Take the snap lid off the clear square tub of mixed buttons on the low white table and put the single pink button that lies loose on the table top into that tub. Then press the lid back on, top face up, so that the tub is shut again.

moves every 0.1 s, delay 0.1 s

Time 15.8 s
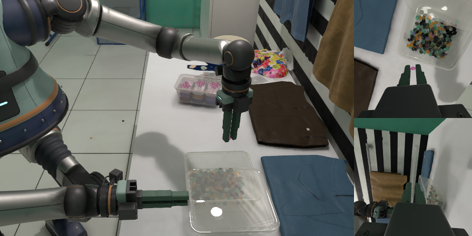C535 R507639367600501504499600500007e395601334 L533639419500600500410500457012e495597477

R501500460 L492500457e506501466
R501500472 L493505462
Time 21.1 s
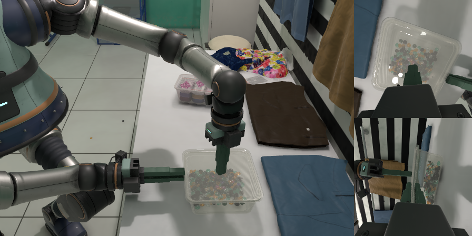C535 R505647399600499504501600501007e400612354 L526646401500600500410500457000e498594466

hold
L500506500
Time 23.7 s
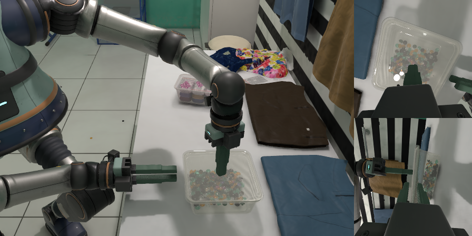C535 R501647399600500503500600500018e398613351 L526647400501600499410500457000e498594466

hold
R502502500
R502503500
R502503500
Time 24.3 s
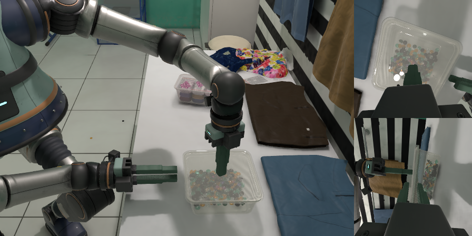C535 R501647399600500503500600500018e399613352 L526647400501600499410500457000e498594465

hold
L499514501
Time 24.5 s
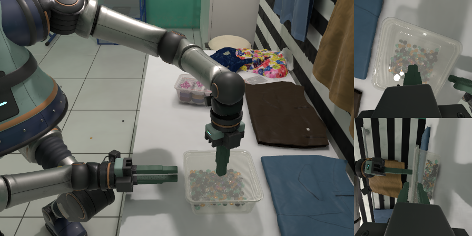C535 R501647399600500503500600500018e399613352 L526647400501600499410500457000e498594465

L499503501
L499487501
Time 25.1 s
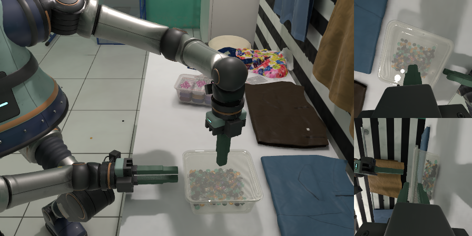C535 R501648399600500503500600500018e399613352 L526639401500600500410500457000e499591465

hold
R494489494500500500540 L499487505500500500540
R489478488500500500540e496487474 L497474511500500500540
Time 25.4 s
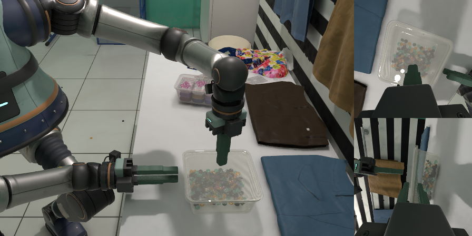C535 R501647399600500503499600500018e398612350 L526639401500600500410500457000e499591466

R487473485500500500540 L496469513500500500540
R487474486500500500540 L495471513500500501540e503483513
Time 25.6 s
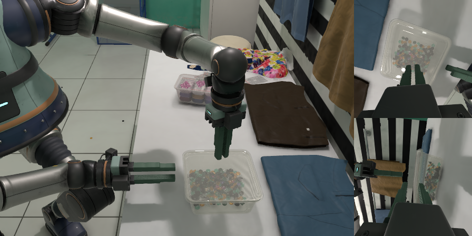C535 R498641396600500503499600500034e397609343 L525631404500600500410500457016e500588468

R488474486500500500540 L496470513500500500540e504476515
R489476487500500500533 L497472513500500500540e503476515
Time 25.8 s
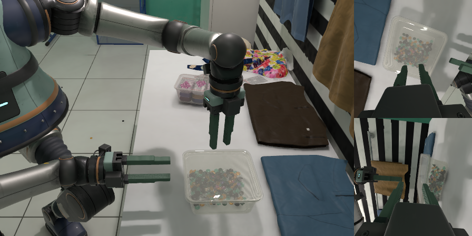C535 R495635393600501504499600500052e396605338 L524625407500600500410500457034e501583472

R493485492 L498483508500500501540e502484508
R498495497 L499495502500500501532e501494501
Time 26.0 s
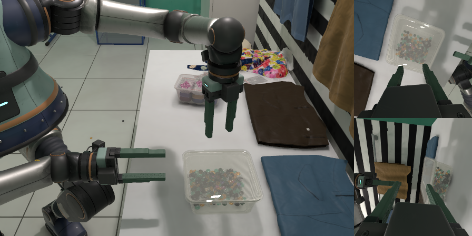C535 R493630390600501504499600500070e394603334 L523619409500600500410500457052e501579474

Le500500500
hold
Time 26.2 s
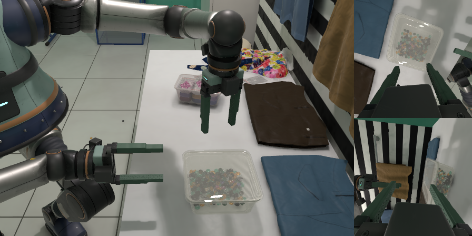C535 R493630390600501504499600500080e394603334 L523619409500600500410500457070e501579474

L500500500
hold
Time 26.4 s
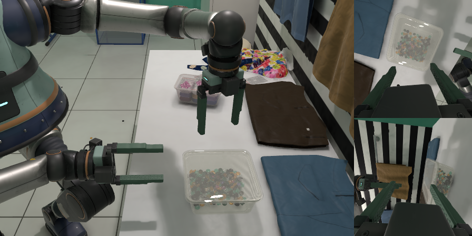C535 R493630390600501504499600500080e394603334 L523619409500600500410500457080e501579474

R499500501
hold
hold
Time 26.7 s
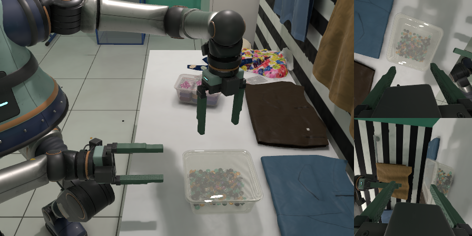C535 R493630390600501504499600500080e394603334 L523619409500600500410500457080e501579474

hold
hold
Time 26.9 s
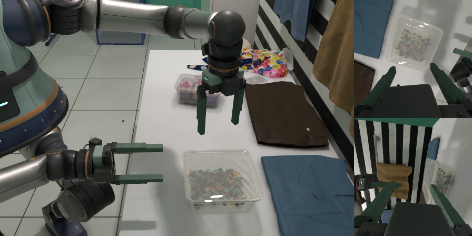C535 R493630390600501504499600500080e394603334 L523619409500600500410500457080e501579474

hold
hold
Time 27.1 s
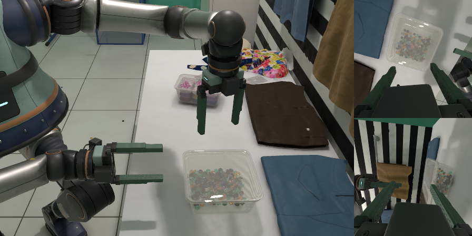C535 R493630390600501504499600500080e394603334 L523619409500600500410500457080e501579474

hold
hold
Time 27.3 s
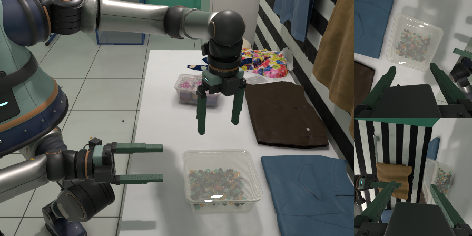C535 R493630390600501504499600500080e394603334 L523619409500600500410500457080e501579474

hold
hold
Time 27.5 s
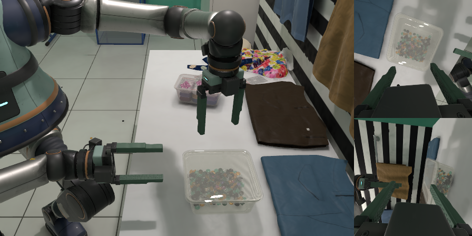C535 R493630390600501504499600500080e394603334 L523619409500600500410500457080e501579474

done
